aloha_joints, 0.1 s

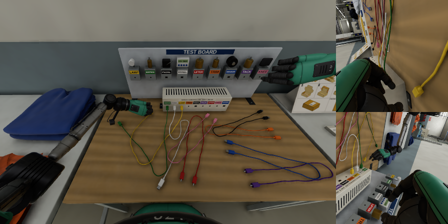R joints 91 93 -83 100 147 -60 -140, 485 -354 346, 82 27 -51, -35 93 -7, 12, tips 15 28 124, 16 66 126, 6 44 74, -10 40 66, -22 39 60. L joints 39 28 -34 68 94 -58 -139, 605 115 63, 73 -34 -59, 47 88 7, 15, tips 15 -25 125, 15 -68 126, 6 -44 74, -10 -40 66, -21 -39 60. Torso joints 310. Base. Head 0 43. Camera 109 0 566, 69 0 -73, 0 -100 0
[0.675, 0.493, -0.597, 1.195, 1.635, -1.011, -2.430, 0.16, 0.015, -0.025, 0.125, 0.015, -0.068, 0.126, 0.006, -0.044, 0.074, -0.010, -0.040, 0.066, -0.021, -0.039, 0.060, 1.596, 1.625, -1.442, 1.754, 2.560, -1.051, -2.448, 0.12, 0.015, 0.028, 0.124, 0.016, 0.066, 0.126, 0.006, 0.044, 0.074, -0.010, 0.040, 0.066, -0.022, 0.039, 0.060, 0.310, 0.000, 0.000, 0.000, 0.000, 0.752]

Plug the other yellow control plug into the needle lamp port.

[0.672, 0.487, -0.598, 1.183, 1.632, -1.005, -2.440, 0.16, 0.014, -0.025, 0.125, 0.015, -0.068, 0.126, 0.006, -0.044, 0.073, -0.010, -0.041, 0.065, -0.021, -0.039, 0.060, 1.595, 1.624, -1.443, 1.753, 2.561, -1.049, -2.450, 0.12, 0.016, 0.028, 0.125, 0.015, 0.066, 0.126, 0.006, 0.044, 0.074, -0.010, 0.040, 0.066, -0.022, 0.040, 0.059, 0.310, 0.000, 0.000, 0.000, 0.000, 0.752]
